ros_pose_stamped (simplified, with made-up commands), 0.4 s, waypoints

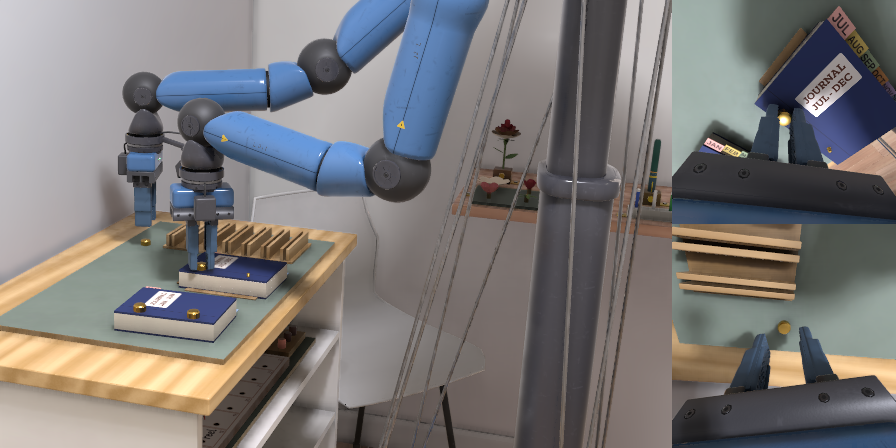R 627 -58 923, 0 0 -100, -19 98 0, 36. L 461 135 916, 0 0 -100, -90 -43 0, 16. Base. Camera 11 1573 1412, 16 -95 -27, -98 -17 4
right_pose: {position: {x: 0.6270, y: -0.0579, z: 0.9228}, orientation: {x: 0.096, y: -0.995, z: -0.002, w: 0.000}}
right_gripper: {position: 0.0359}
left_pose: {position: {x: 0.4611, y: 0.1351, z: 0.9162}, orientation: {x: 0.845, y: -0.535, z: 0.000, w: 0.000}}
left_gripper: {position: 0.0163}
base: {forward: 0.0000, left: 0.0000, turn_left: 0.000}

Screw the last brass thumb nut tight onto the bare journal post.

right_pose: {position: {x: 0.6268, y: -0.0580, z: 0.9230}, orientation: {x: 0.096, y: -0.995, z: -0.002, w: 0.000}}
left_pose: {position: {x: 0.4608, y: 0.1350, z: 0.9158}, orientation: {x: 0.528, y: -0.849, z: 0.000, w: 0.001}}
left_gripper: {position: 0.0000}
base: {forward: -0.0001, left: 0.0001, turn_left: 0.000}
